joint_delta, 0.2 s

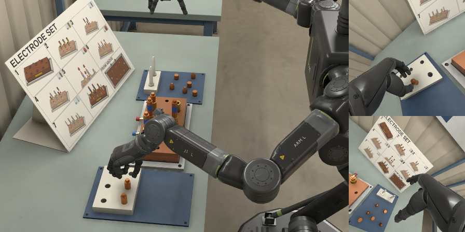R joints 86 49 -53 92 -116 94 -146, 550 -289 321, 0 0 -100, 100 0 0, 96, tips 15 -12 123, 24 105 124, 6 106 125, -10 40 66, -22 39 59. L joints 60 44 -54 82 47 -67 32, 611 291 83, 0 0 -100, -100 0 0, 26, tips 15 -26 125, 24 -68 125, 6 -67 125, -10 -40 66, -21 -39 60. Torso joints 331. Base. Camera 359 1396 1192, 8 -78 -62, -99 -10 0

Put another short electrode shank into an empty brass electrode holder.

Rt500500500i500500500m499500500r500500501l500500500 L484496497491490520501500t500500500m500500500r500500500l499500500 B500500500
